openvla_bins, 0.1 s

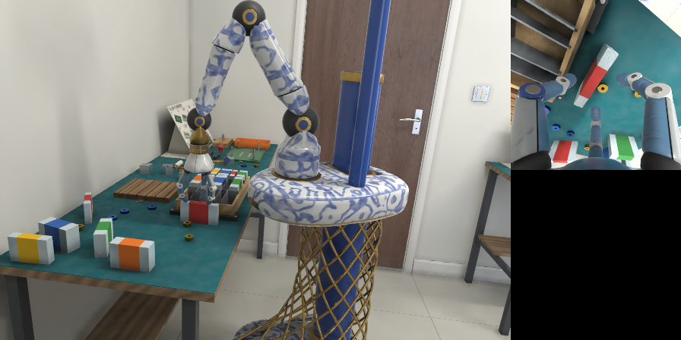R -181 86 1262, -5 95 30, -16 29 -94, 68, tips 0 -41 147, 37 21 146, -36 21 146. Base. Camera 1342, 5 -96 -28

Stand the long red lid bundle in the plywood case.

127 133 130 128 128 128 83 128 130 128 127 127 128 129 127 128 128 128 128
